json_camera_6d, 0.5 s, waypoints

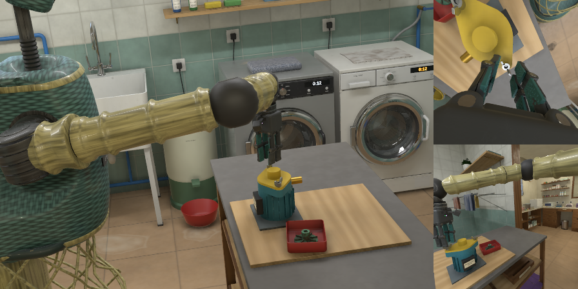R 165 35 1941, 9 93 36, -71 -19 68, 32. Camera 934, -9 -93 -36
{"arm": {"position": [0.165, 0.035, 1.941], "rotation": [-0.700, 0.316, -0.640, -0.708, -0.195, 0.678], "gripper": 0.032}}

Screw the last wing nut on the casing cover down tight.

{"arm": {"position": [0.166, 0.048, 1.946], "rotation": [-0.371, 0.365, -0.854, -0.924, -0.059, 0.377], "gripper": 0.032}}
